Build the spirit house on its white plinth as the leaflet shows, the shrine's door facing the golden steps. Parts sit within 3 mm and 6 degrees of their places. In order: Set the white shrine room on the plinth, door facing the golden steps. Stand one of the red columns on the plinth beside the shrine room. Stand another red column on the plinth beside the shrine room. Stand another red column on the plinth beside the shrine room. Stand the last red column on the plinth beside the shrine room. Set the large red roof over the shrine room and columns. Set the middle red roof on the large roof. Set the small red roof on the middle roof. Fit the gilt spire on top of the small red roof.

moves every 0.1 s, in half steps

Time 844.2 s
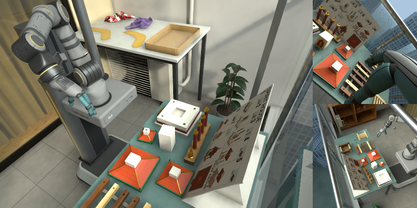C541 R432601366500600500585500448080t513490603i518589604m503590605e395556454

R501500499
R508506500
R521514505500498500500
R541526511t500506501i500494501m500494500
R559540515500496500500t500511501i500489501m500489500
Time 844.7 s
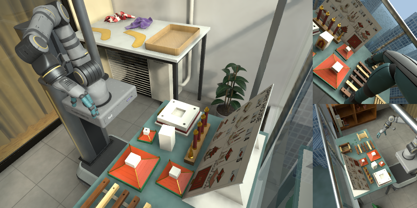C541 R435603367500600500586500448080t513491604i518587605m503588605e395556454

R580554520500494500500t500508502i500495501m500496500
R597566526500492500500t501522501i500487501m500492500
R608574529500490500500t500502500i500498500m500497500
R613578530500490500500t500510500i500493500m500495500
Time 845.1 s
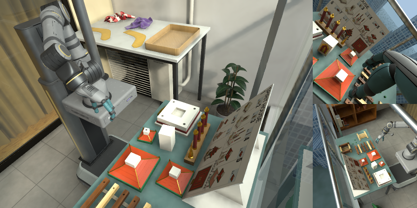C541 R449612371500600500588500452056t513508606i518574606m503579605e397555453

R615578530500490500500t501524496i499483499m500490499
R615580533500492500500t500494499i500503499m500500499
R615580533500492500500m500503500
R615580533500492500500
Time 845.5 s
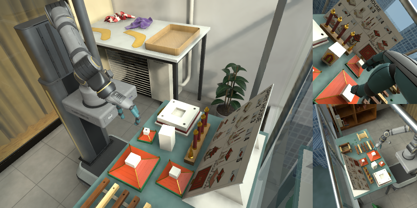C541 R467625376499600500590501456053t513509605i517574606m503576605e404554448

R615580530500490500500
R615580530501490499500
R608576529500490497500
R599568527
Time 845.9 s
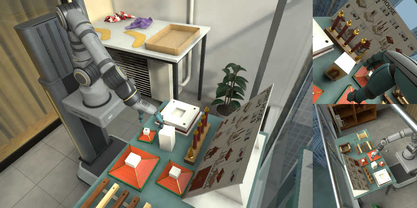C541 R485638380499600500592501461064t513501605i518578605m503578605e417555443

R580556523499494499500
R561542517
R539526512
hold
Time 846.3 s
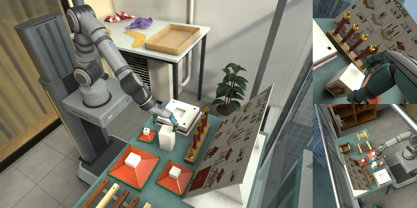C541 R496645384500600500593500463065t513501605i518578605m503578605e426557440

hold
hold
R501500499
hold
hold
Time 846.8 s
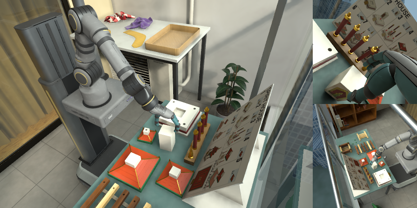C541 R497646384500600500593500464065t513501605i518578605m503578605e427557440

R500508497
R501520499
R501536499
R501546499i500498500m500499500
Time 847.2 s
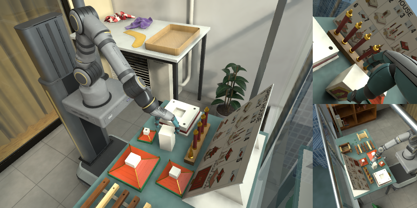C541 R498650384500600500593500464064t513501605i518578605m503578605e429558439

R500546500t500504500i500494500m500495500
R499540499i500494500
R499528499t500504500i500494500m500495500
Rt500504500i500494500m500495500
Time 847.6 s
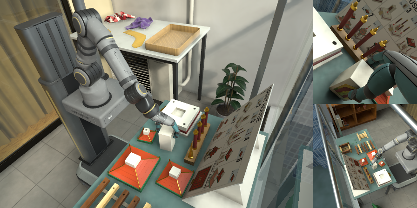C541 R498656384500600500593500464054t513504605i518571605m503573605e431560436

Rt500504500i500494500m500495500
Rt500504500i500495500m500495500
R500500500t500499500i500501500m500495500
Rm500498500
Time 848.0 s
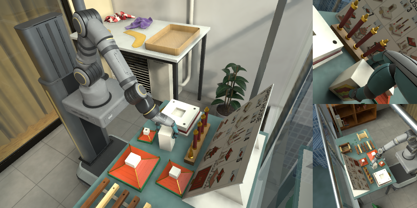C541 R498656384500600500593500463050t513505605i518569605m503568605e432560436

Rt500505500i500497500m500500499
Rt500510500i500494500m500499500
Rt500513499i500492499m500497499
R500492500
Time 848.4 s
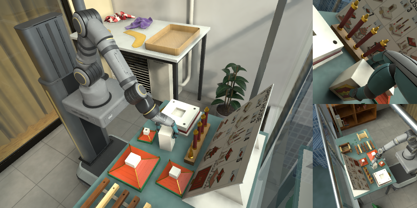C541 R498656384500600500593500464048t513507605i518567605m503568605e432560436

R501480499i500492499m500496499
R501460499
R500440497
R500418500
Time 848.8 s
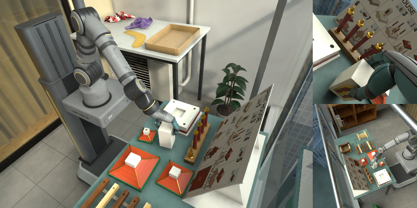C541 R498650384500600500593500464047t513507604i518567605m503568605e430559438

R500398503
R504388513
R509388527501504501500
R519404548501508501500
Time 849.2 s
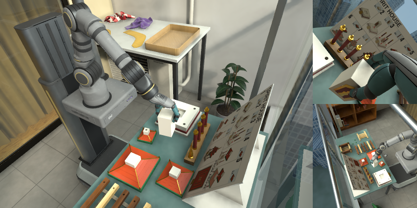C541 R499633387500600500593500463047t513507604i518567605m503568605e422556443

R529424573500510500500
R538452597500512500500
R546476614500514500500
R549502622501516499500
